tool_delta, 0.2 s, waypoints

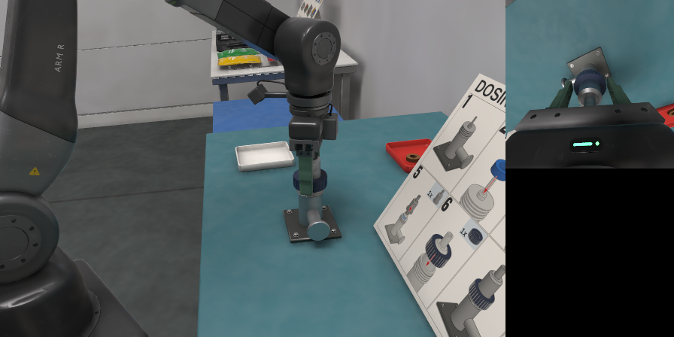R 73 361 668, 0 100 0, 27 0 96, 66. Camera 461, -3 45 89, 100 7 0

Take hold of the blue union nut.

R500500500500500452480
